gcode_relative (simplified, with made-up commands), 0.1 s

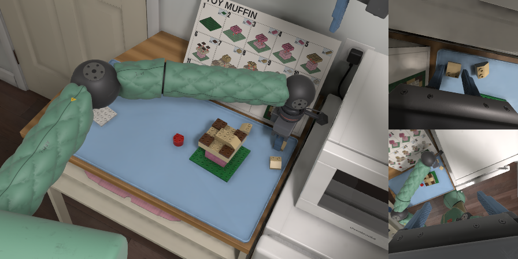R 519 -429 581, 0 0 -100, -48 -88 0, 110. L 705 -385 30, 0 0 -100, -94 35 0, 42. Camera -105 -216 1079, 60 6 -79, 17 -98 5

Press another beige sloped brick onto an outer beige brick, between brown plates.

T2 G91 G1 X0.0 Y0.0 Z0.0 A0.0 B0.0 C0.2 S41.5
